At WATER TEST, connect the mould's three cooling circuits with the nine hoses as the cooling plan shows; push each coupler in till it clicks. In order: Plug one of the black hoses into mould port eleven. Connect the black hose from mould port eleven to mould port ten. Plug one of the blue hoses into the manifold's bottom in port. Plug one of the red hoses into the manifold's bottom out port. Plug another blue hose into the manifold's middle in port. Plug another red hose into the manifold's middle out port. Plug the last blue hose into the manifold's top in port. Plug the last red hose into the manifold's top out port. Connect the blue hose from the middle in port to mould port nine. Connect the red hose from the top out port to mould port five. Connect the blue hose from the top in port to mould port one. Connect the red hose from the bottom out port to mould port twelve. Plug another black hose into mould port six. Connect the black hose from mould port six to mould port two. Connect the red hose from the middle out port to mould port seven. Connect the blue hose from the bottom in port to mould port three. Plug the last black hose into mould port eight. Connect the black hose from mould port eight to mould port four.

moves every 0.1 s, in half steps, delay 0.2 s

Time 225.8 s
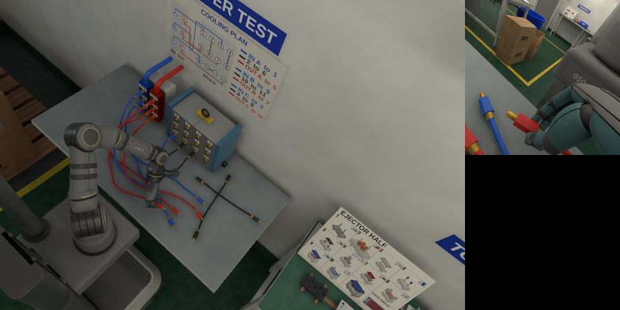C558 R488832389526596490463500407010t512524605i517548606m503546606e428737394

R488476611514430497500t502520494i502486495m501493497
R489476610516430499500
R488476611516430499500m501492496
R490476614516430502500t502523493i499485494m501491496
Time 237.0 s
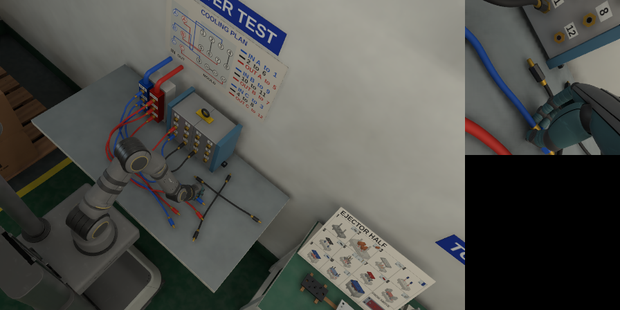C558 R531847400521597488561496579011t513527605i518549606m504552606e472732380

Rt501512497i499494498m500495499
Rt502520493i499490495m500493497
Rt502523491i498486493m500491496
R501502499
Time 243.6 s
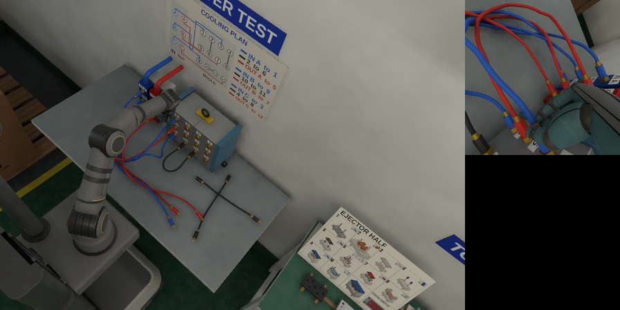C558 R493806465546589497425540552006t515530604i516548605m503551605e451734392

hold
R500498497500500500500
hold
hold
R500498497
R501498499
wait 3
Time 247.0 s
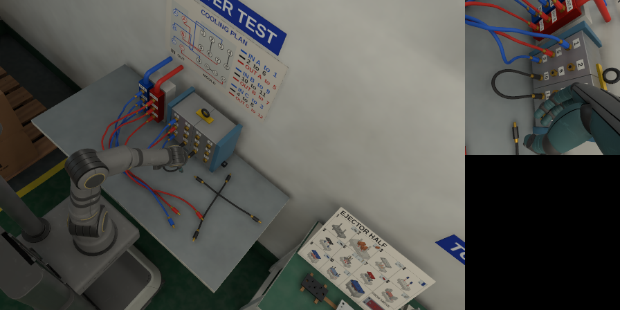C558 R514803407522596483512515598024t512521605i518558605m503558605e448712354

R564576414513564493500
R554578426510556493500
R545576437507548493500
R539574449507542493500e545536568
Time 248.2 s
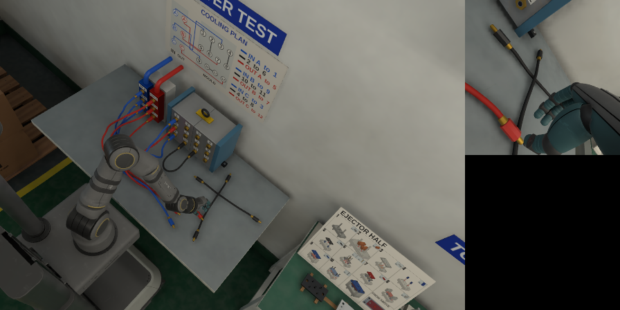C558 R535835379518597484577497564024t512521605i518558605m503558605e464726378

R488512520496502496500
R477524533492504494500
R475534532489504491500
R485540517490502493500
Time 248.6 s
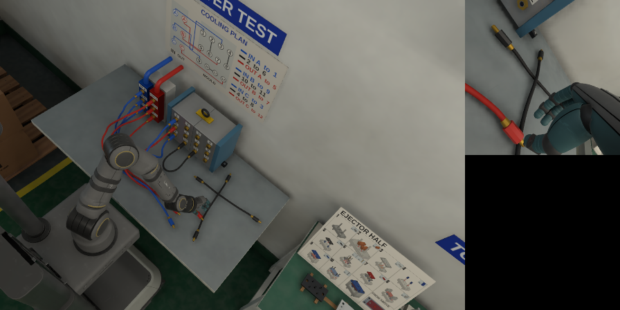C558 R533837382520596482577496564024t512521605i518558605m503558605e462728382

R496540504494502494500
R503536500497500497500
R501530499
R503522497
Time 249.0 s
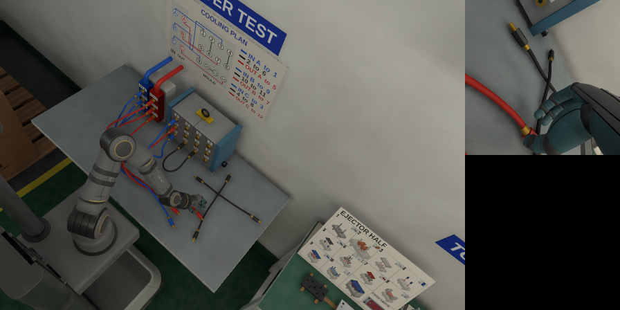C558 R531844384523595477578497563024t512521605i518558605m503558605e460736391

R501514499
hold
hold
hold
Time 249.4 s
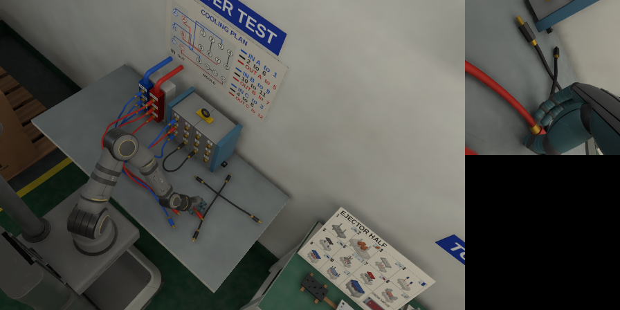C558 R532847384523595477578496563024t512521605i518558605m503558605e461739393

Rt500505500i500495500m500495500
hold
Rt500505500i500495500m500495500
Rt500505500i500493500m500495500
Rt500505500i500493500m500495500
Rt500505500i500492499m500499500
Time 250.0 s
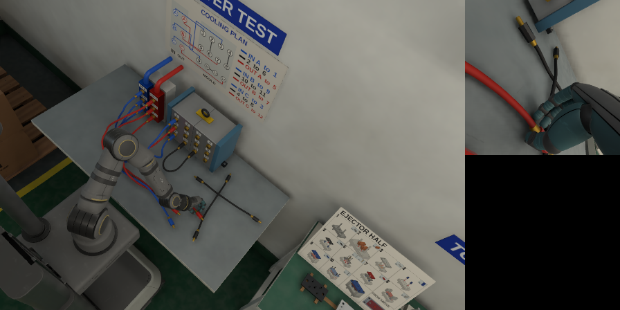C558 R532847384523595477578496563015t513526605i518555606m503553605e461739393

Rt500500499i500490499
Rt500499499i500491499
Ri500492499
Rt501510498i499494497m500496499
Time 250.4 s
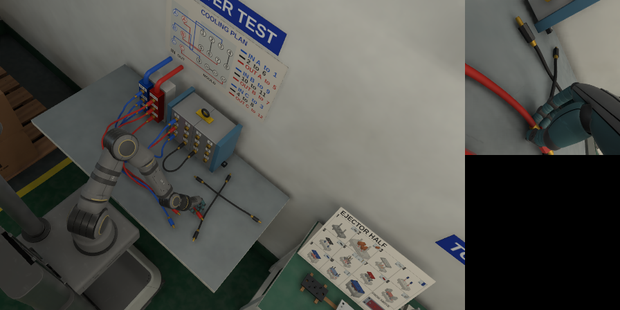C558 R532847384523595477578496563010t513527605i518549606m503552606e461739393

Rt502519495i499489495m500494498
Rt503525491i498485492m500492496
hold
hold
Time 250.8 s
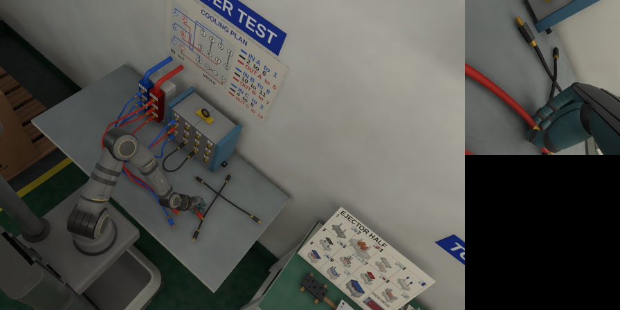C558 R532847384523595477578496563007t513529604i518548606m503551606e461739393

R500492500t503516494i503489496m501494498
R500474500
R498458504499492501500
R494448508498476504500e494446453
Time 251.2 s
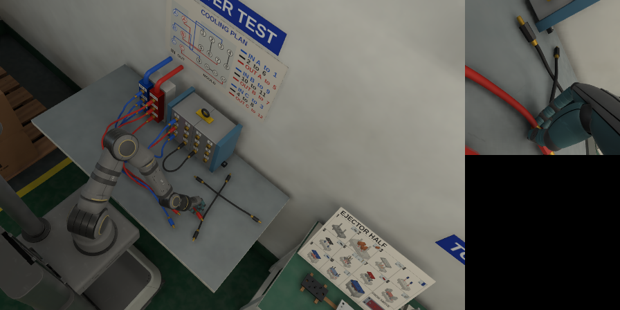C558 R531847384523595477578496563007t512529604i515548606m503551605e460737392

R487446515497458506500
R480448522494442508500
R472456532491432508500t501517494i500488495
R468468536491426508500t501519492i500486494m501493497
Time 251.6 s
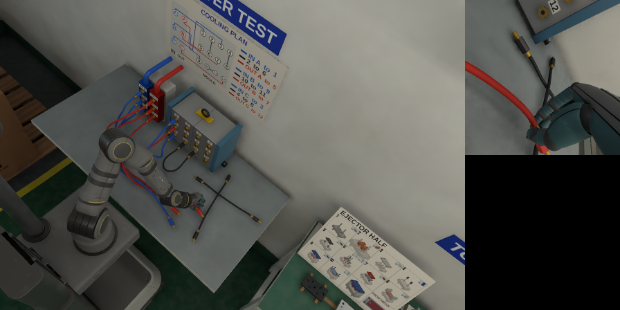C558 R530838386525595479566499575007t513529604i517548606m503551605e459727382

R464480537491424508500t502521492i500485494
R462488539490424507500t502522491i499484493m501492497e505492482
R464492540489424505500e501500499
R465496542487424504500t501519492i500486494m500493497
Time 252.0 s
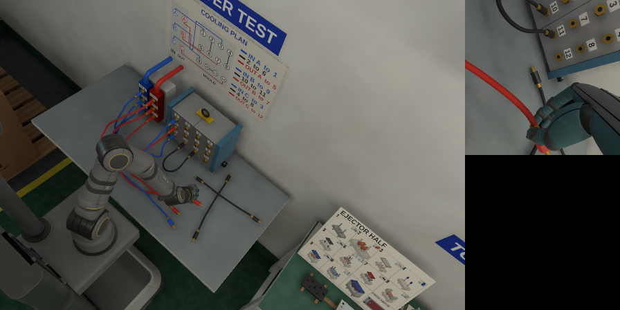C558 R524832392528595486527506596007t514530604i518547606m504551605e461722373

R469498543487424504500t503517494i503488495m500494497
R472500546489424503500t503519493i502486495m500493497
R478500552487424501500t501521492i499485494m500493497
R485502559487424498500t502522491i499484493m500492497
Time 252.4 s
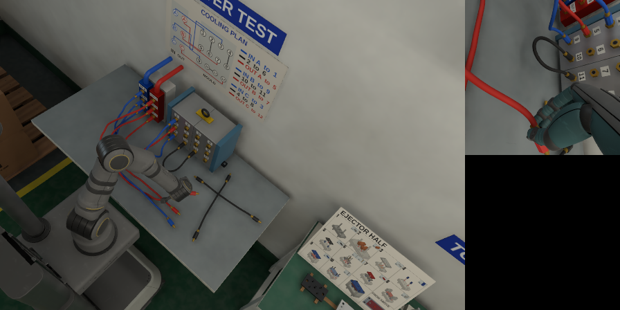C558 R518831400531595493480514597007t514530605i518548606m504550605e461723376

R496506568489426497500
R512512574490428496500
R528516573492436494500
R537518567493446496500
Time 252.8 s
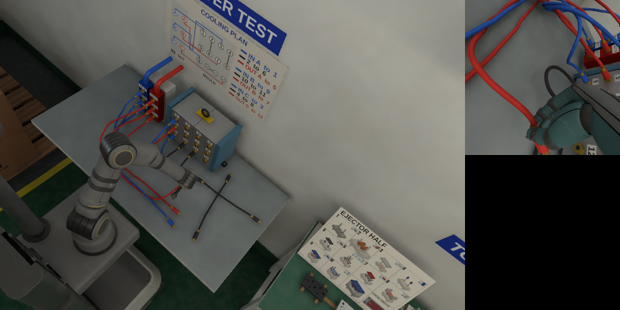C558 R516832411534594501439521576006t513530605i516547606m503550605e463729383

R538516557496464496500
R536512549499482499500
R528506535
R517502517
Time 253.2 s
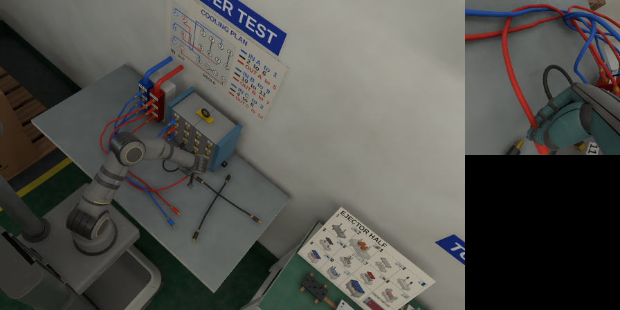C558 R522835423535593508419526553006t513530605i516547606m503550605e468739389

Rt502520492i501486494m501494497
R501498501501500499500t501516494i501488495m501495498
hold
hold
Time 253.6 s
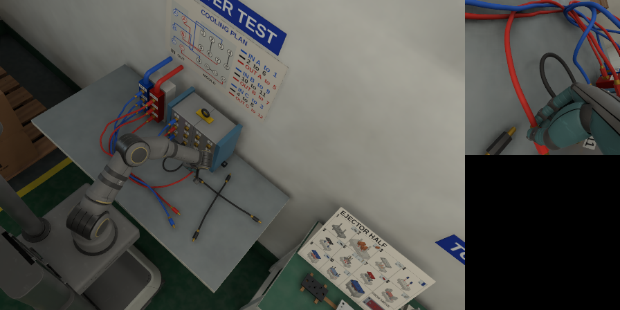C558 R525836427535593508419526552006t513530605i517548606m503550605e470741390

R504498504504500496500
R508498509507500493500
R512498513512500492500
R512498513512500492500
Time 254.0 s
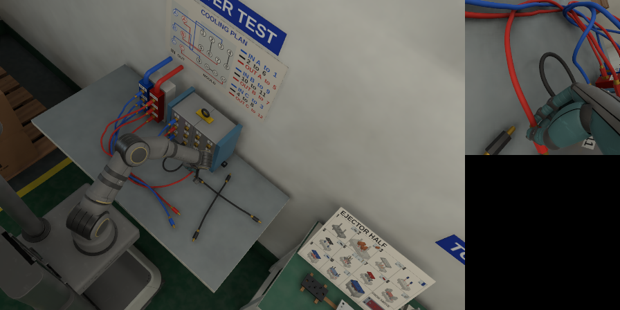C558 R525836427536593510419526553007t514529605i518548606m504550605e470741390

R511498512510500493500
R508498509504500496500
R507498507
R507498507
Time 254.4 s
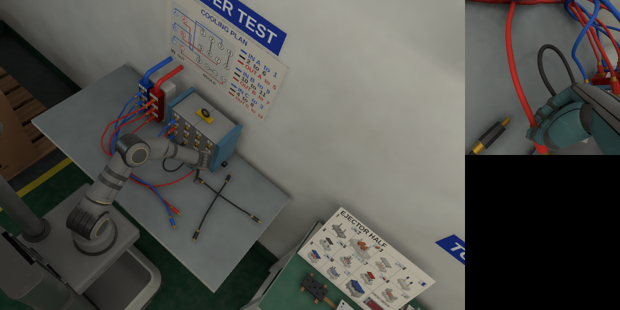C558 R527835430541590515420527554007t514529605i518548606m504550605e470740389

R507498507
R507500507
hold
hold
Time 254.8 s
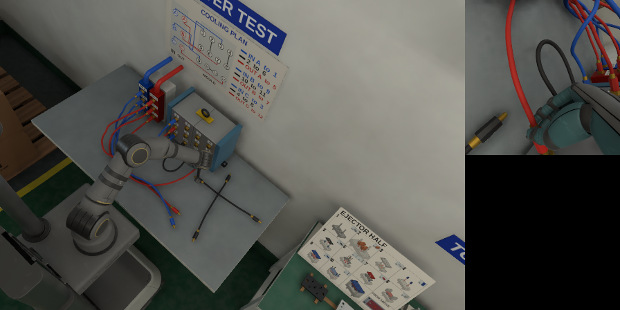C558 R528835431541590515420527554007t514529605i518548606m504550605e471742390

hold
Rt501519493i499486494m500494497
R504498502t502523490i499483492m500492496
R506498506t502525489i499482492m500491496
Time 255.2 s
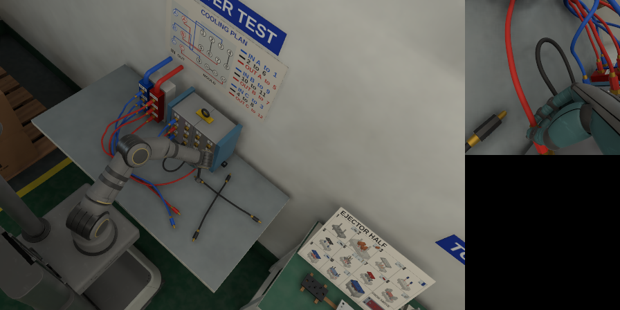C558 R528835432541590515421527554007t514529605i518548606m504550605e471742390

R508500509
R511500512
R514500512
R514498512
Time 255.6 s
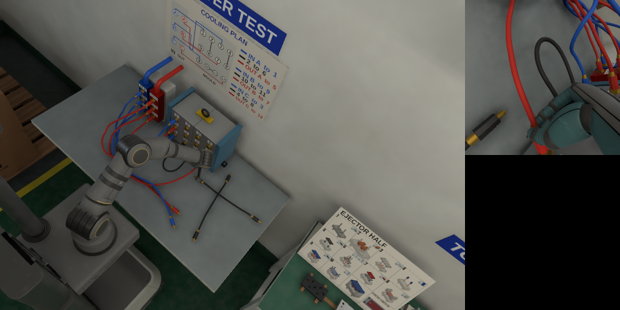C558 R529835432541590515420527554006t513530605i514548606m503550605e471743390

R517500515
R521500519
R521500519
R518500513
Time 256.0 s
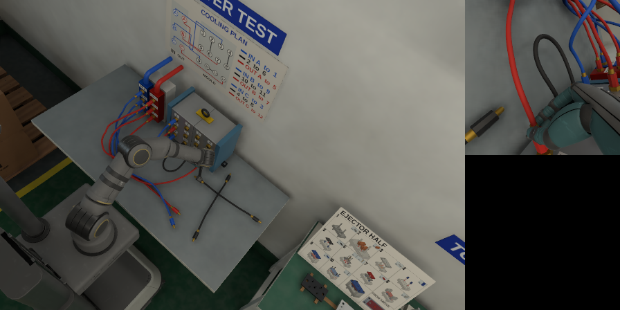C558 R530835433540590515420527554006t515530605i514548606m503550605e472744390

R510498504
R502500496
R495500491
R495500491
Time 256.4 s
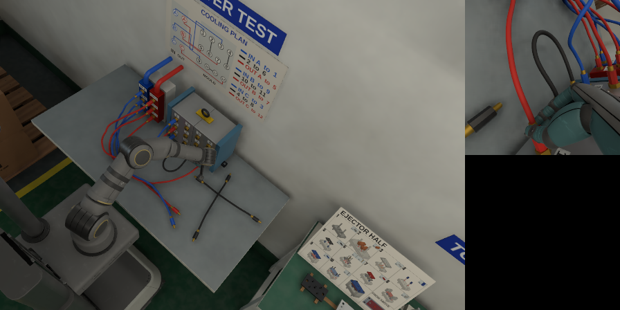C558 R531835434540590515420527554006t517530604i514548606m503549605e472745391

hold
hold
hold
R500498497500500500500
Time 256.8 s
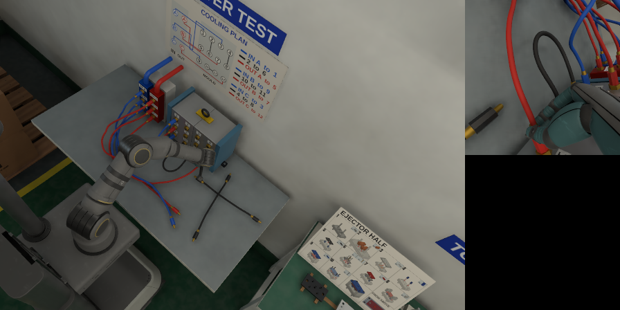C558 R530835434541590516420527554006t515530605i514548606m503549605e472743390

hold
hold
hold
R501498499
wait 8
Rt500519492i503485494m501495498
Rt498505497i503497498m501501499
Rt497493500i502507499m500507500
R499500499t497491500i501509499m500508500
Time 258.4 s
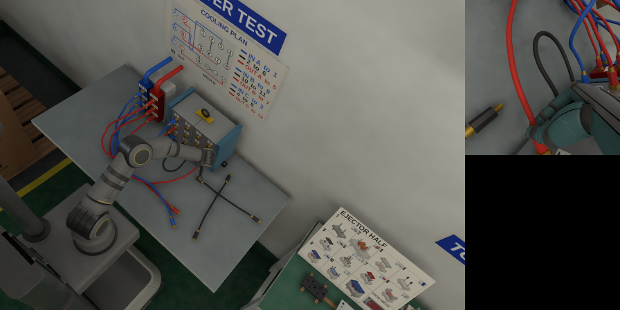C558 R530835434541590516420527554006t516530605i516548606m503550605e472744390

Rt497490501i501510500m500507501
Rt498494500i501506500
Rt499498500i500502500m500501500
R500498497i500499500
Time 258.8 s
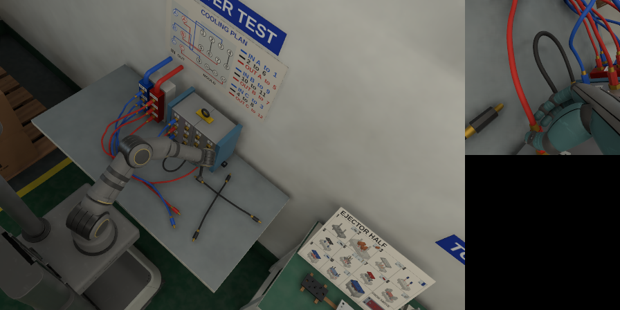C558 R530835434541590516420527554023t513521605i518558605m503558605e472744390

R492482488m500499500
R482462473499500501500
R466448447496498507500
R457446420491496517500
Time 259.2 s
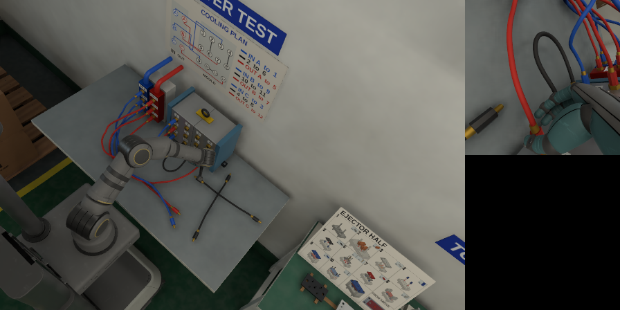C558 R530834433541590516420527554024t512521605i518558605m503558605e470741389

R464458393484494527500
R486474372479492533500
R512490362476492539500
R533500358474490542500
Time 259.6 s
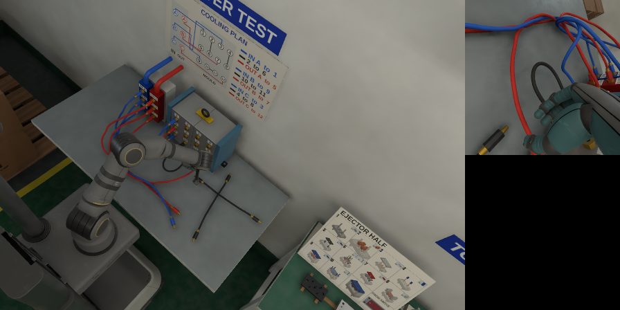C558 R523825418532594511417522551024t512521605i518557605m503557605e468733384

R546504360471490542500
R548508360469490540500
R546510365472492538500
R543514371474492533500
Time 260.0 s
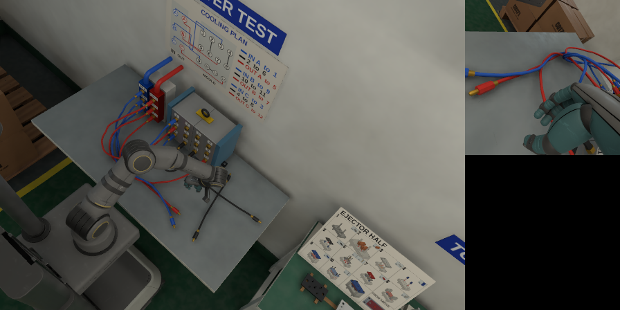C558 R527825393508600497410508543024t512521605i518557605m503557605e482742381

R536524393478494526500
R527536419483494519500
R517544451488496514500
R508546473
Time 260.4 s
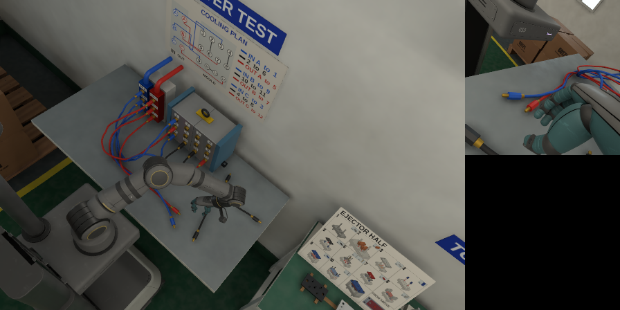C558 R534828371488598482408496539024t512521605i518557605m503557605e494755374

R503534489497500503500
hold
hold
hold
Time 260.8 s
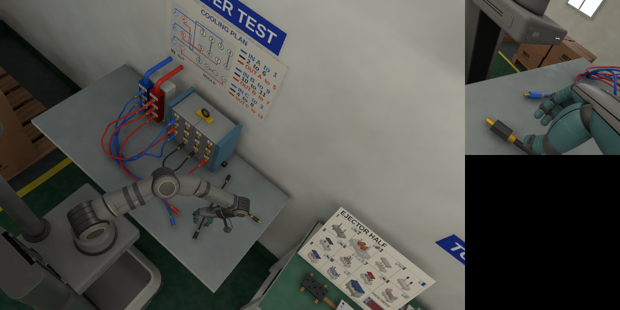C558 R535835366484596478408493538024t512521605i518557605m503557605e497762372

R495512486
R489526471
R489538469
R493540479
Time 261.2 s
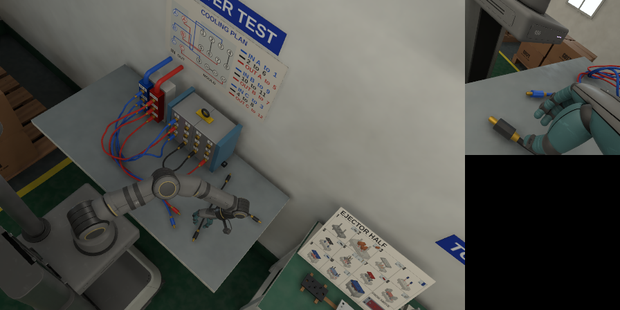C558 R535838364484596478408493538024t512521605i518557605m503557605e497762372

R496538490500502500500
R497532494
R499526499
R500520500
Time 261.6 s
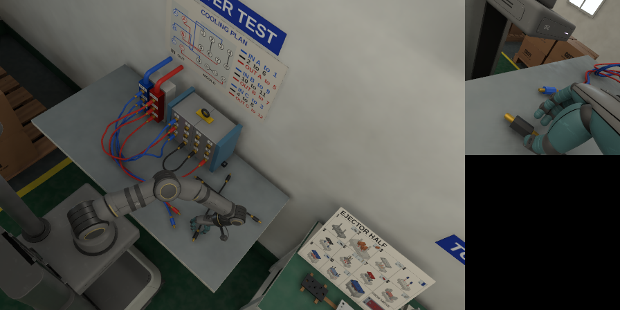C558 R533844361484596478408493539024t512521605i518557605m503557605e498765372

R500512500
hold
hold
R500500500
